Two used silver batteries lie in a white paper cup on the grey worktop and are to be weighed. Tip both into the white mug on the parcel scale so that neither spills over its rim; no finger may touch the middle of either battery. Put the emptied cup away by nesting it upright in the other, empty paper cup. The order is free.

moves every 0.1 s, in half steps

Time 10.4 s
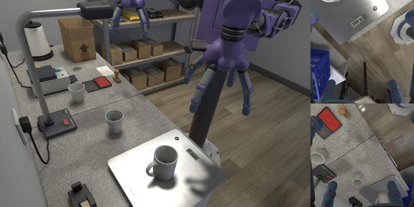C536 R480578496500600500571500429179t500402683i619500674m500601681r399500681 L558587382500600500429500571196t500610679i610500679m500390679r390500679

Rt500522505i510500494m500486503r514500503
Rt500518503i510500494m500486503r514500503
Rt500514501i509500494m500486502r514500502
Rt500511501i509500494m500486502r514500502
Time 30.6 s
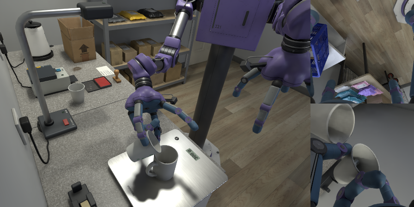C536 R510616354517549414456426449063t500460678i639500661m500543680r526500613 L597584365516599505427509568196t500610679i610500679m500390679r390500679

R506502501496500522500
R513502501494500531500
R513502501493502536500
R514502500493502536500
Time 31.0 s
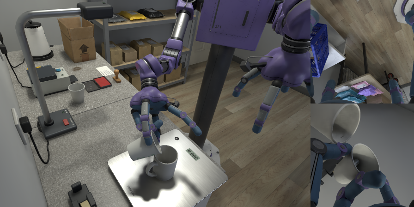C536 R511617354510548413469418451063t500460678i639500661m500543680r526500613 L597584365516598505427508568196t500610679i610500679m500390679r390500679

R514502500493502536500
R513502501494500533500
R511502502496500529500
R508500502496500527500
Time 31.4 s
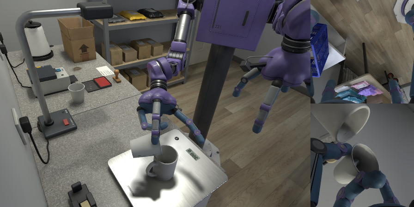C536 R513617354496544410493411456063t500460678i639500661m500543680r526500613 L597584365516598505427509568196t500610679i610500679m500390679r390500679

R511500502495500525500
R511502502495502525500
R510500500495502525500
R510502500495500525500
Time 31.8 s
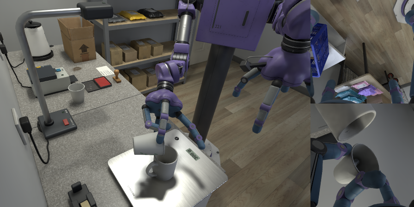C536 R515617354488540409510409459063t500460678i639500661m500543680r526500613 L597584365516598505427509568196t500610679i610500679m500390679r390500679

R508502502495498525500
R509502503494498526500
R508504502495496528500
R507504500493494529500
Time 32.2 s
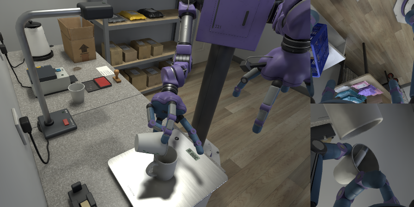C536 R517617354483534407528412463063t500460678i639500661m500543680r526500613 L597584365516599505427508568196t500610679i610500679m500390679r390500679

R507504500494492531500
R507508500494488533500
R504508499490486536500
R503512501488486535500
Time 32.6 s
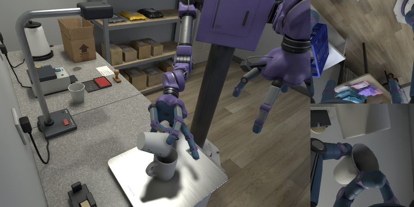C536 R518618354484525404551419470063t500460678i639500661m500543680r526500613 L597584365516599505427508568196t500610679i610500679m500390679r390500679

R503514501488486535500
R504512499488488535500
R503512501489490534500
R504504502489494529500
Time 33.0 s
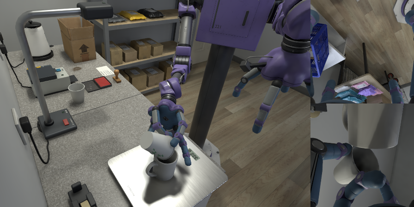C536 R519620354487513402572433482063t500460678i639500661m500543680r526500613 L597584365516599505427508568196t500610679i610500679m500390679r390500679

R504498502489496527500
R506498501
hold
hold
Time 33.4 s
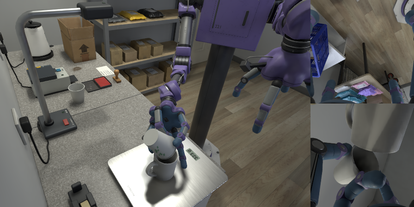C536 R520620354488506401580441486063t500460678i639500661m500543680r526500613 L597584365516599505427508568196t500610679i610500679m500390679r390500679

hold
R500478500
R500462500
R500486500
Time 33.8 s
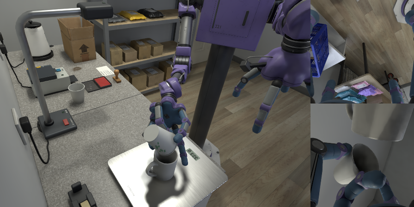C536 R520615354488506401580441486063t500460678i639500661m500543680r526500613 L597584365516599505427508568196t500610679i610500679m500390679r390500679

R500524500
R500510500
R500476500498500501500
R500490500
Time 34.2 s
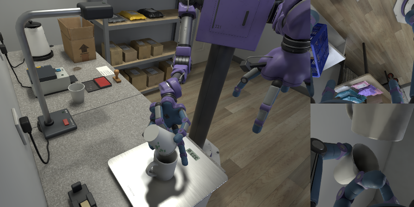C536 R520616354488506401580441487063t500460678i639500661m500543680r526500613 L597584365516599505427508568196t500610679i610500679m500390679r390500679

R500524500
R500510500
R500476500
R500490500
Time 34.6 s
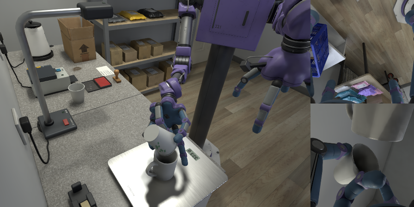C536 R520615354488506401580441487063t500460678i639500661m500543680r526500613 L597584365516599505427508568196t500610679i610500679m500390679r390500679

R500526500
R498532501
hold
R500502500
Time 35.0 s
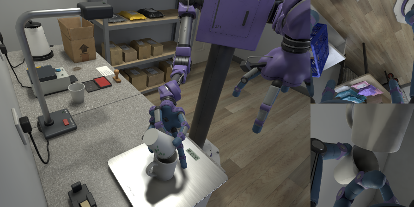C536 R520620354488506401580441487063t500460678i639500661m500543680r526500613 L597584365516599505427509568196t500610679i610500679m500390679r390500679

hold
hold
R500476500
R500462500
R500488500
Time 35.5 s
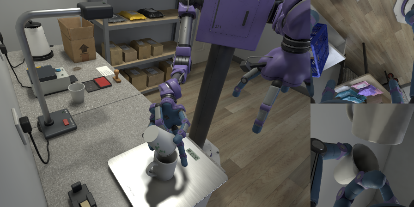C536 R520616354488506401580441487063t500460678i639500661m500543680r526500613 L597584365516599505427508568196t500610679i610500679m500390679r390500679

R500524500
R500510500
R500476500
R500490500
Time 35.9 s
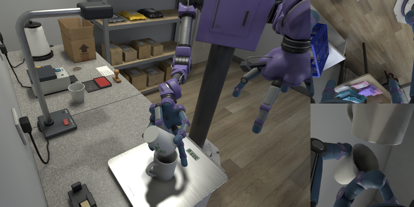C536 R520617354488506401580441487063t500460678i639500661m500543680r526500613 L597584365516599505427508568196t500610679i610500679m500390679r390500679

R500522500
R500510500
R500476500
R500490500 L500500500
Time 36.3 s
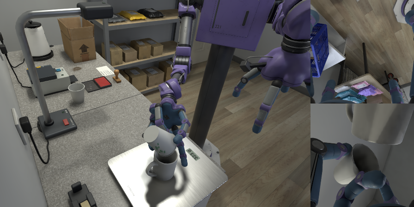C536 R520616354488506401580441487063t500460678i639500661m500543680r526500613 L597584365516599505427508568196t500610679i610500679m500390679r390500679

R500526500
R500532500
hold
R500502500
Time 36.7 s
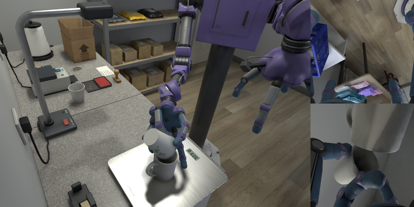C536 R520620354488506401580441487063t500460678i639500661m500543680r526500613 L597584365516598505427509568196t500610679i610500679m500390679r390500679

hold
hold
R499488503505500489500
R496478505509500477500
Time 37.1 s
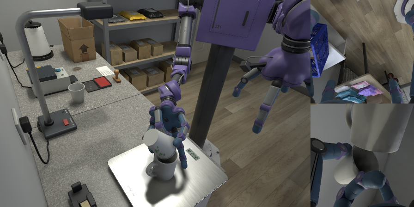C536 R520619354488508401578439486063t500460678i639500661m500543680r526500613 L597584365516599505427509568196t500610679i610500679m500390679r390500679

R491468508514502467500
R488468511516506460500
R486466515516510455500
R484470518517512454500
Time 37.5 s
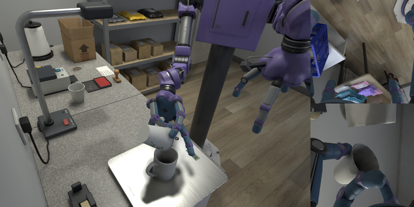C536 R518613357488521403558422476063t500460678i639500661m500543680r526500613 L597584365516599505427508568196t500610679i610500679m500390679r390500679

R480474521515512454500
R480476523513514455500
R478480525513518455500
R476484528512520453500
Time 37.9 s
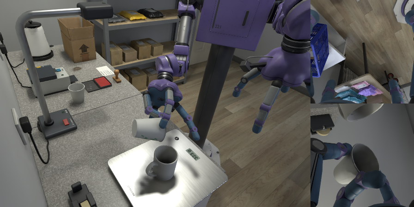C536 R513609362487535407527411463063t500460678i639500661m500543680r526500613 L597584365516599505427508568196t500610679i610500679m500390679r390500679

R473488531507520454500
R471492532506522455500
R469496533506522455500
R470498535504524456500
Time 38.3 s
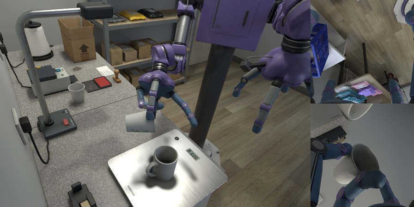C536 R508607368486543411495410458063t500460678i639500661m500543680r526500613 L597584365516599505427508568196t500610679i610500679m500390679r390500679

R467502537501524458500
R468506539500524457500
R465508541497526456500
R465512541495526457500
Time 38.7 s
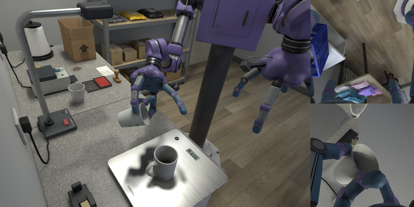C536 R500608377485548413455419463063t500460678i639500661m500543680r526500613 L597584365516599505427508568196t500610679i610500679m500390679r390500679

R464514544494526458500
R462516543492526460500
R463520545489526459500
R463522545487526460500
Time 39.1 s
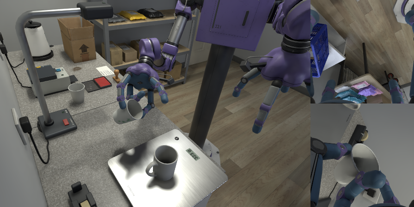C536 R492612386483548414427435478063t500460678i639500661m500543680r526500613 L597584365516599505427508568196t500610679i610500679m500390679r390500679

R463524545484526462500
R463526545481526462500
R464532546480526460500
R464534546479524461500
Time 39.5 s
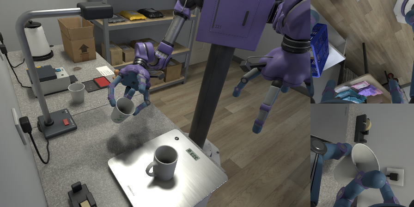C536 R485616395480543412411455498063t500460678i639500661m500543680r526500613 L597584365516599505427508568196t500610679i610500679m500390679r390500679

R463536545477522462500
R463540545475520464500
R464542544474518465500
R469542540474516469500
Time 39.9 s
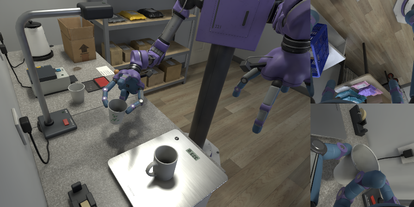C536 R477624404477534409403482518063t500460678i639500661m500543680r526500613 L597584365516599505427508568196t500610679i610500679m500390679r390500679

R474542532480512477500
R478538525488508486500
R487524513
R496510505
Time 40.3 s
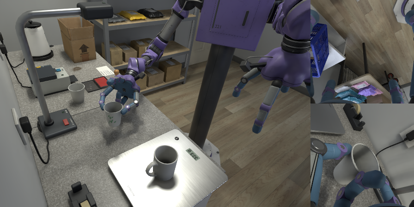C536 R472632410474526407404500527063t500460678i639500661m500543680r526500613 L597584365516599505427508568196t500610679i610500679m500390679r390500679

hold
R500500500
hold
R500504500
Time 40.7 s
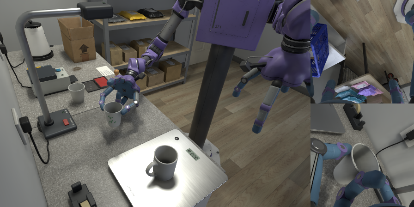C536 R472632410474526407404500527063t500460678i639500661m500543680r526500613 L597584365516599505427509568196t500610679i610500679m500390679r390500679

R502512499498500501500
R502522499
R502528499497502499500
R502532499497502499500
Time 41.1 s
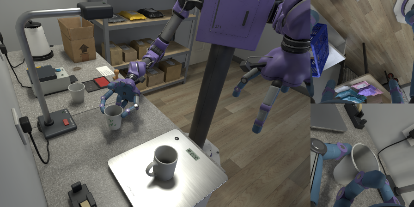C536 R472636410473525407404500527063t500460678i639500661m500543680r526500613 L597584365516598505427509568196t500610679i610500679m500390679r390500679

R502532499
R502528499498500501500
R500522500
R500514500
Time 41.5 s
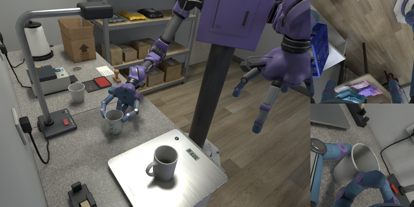C536 R472642410473524407404500528063t500460678i639500661m500543680r526500613 L597584365516599505427509568196t500610679i610500679m500390679r390500679

hold
R500502500
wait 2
Rt500488500m500508500
Rt500489499m500507500
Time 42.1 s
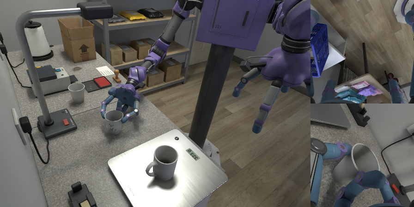C536 R472643410473524407404500528065t500459678i639500661m500543680r526500613 L597584365516599505427509568196t500610679i610500679m500390679r390500679

Rt500489499m500507499
Rt500494500m500505500
Rt500500501m500501499
hold
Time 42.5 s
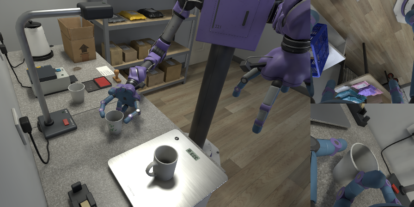C536 R472643410473524407404500528082t500448678i639500661m500550680r526500613 L597584365516599505427509568196t500610679i610500679m500390679r390500679

hold
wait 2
R492500503
R486500505
R494500502
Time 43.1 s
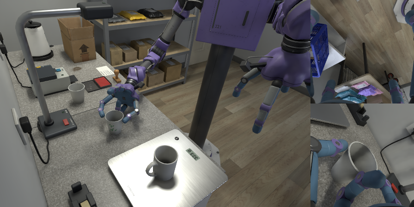C536 R471643410473524407404500528080t500450679i639500661m500550679r526500613 L597584365516599505427509568196t500610679i610500679m500390679r390500679

R512500497
R522500493
R520500494
R504500499
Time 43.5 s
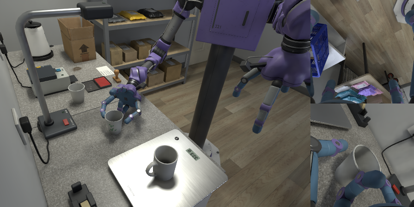C536 R474643409473524407404500528080t500450679i639500661m500550679r526500613 L597584365516598505427509568196t500610679i610500679m500390679r390500679

R488500503
R478500507
R480500506
R496500501
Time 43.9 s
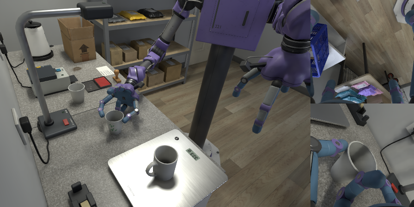C536 R471643411473524407404500528080t500450679i639500661m500550679r526500613 L597584365516599505427508568196t500610679i610500679m500390679r390500679

R512500497
R522500493
R520500494
R503500498
